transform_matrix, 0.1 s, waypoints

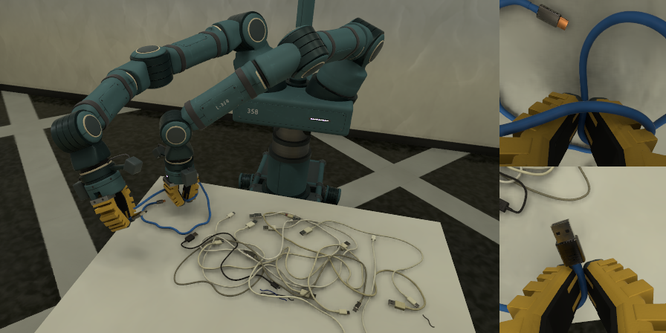R 748 -260 116, 16 43 -89, 97 9 22, 3. L 555 -214 41, 1 3 -100, -78 63 1, 3. Camera 1243 102 611, -83 -18 -53, -23 97 3
right matrix: -0.174 0.972 0.157 0.748 0.898 0.091 0.430 -0.260 0.403 0.216 -0.889 0.116; gripper: 0.003
left matrix: -0.627 -0.779 0.010 0.555 -0.779 0.627 0.033 -0.214 -0.032 0.013 -0.999 0.041; gripper: 0.003

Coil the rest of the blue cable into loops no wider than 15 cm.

right matrix: -0.255 0.953 0.163 0.746 0.886 0.162 0.435 -0.244 0.388 0.255 -0.886 0.114
left matrix: -0.692 -0.722 0.006 0.555 -0.722 0.692 0.012 -0.214 -0.012 0.004 -1.000 0.041
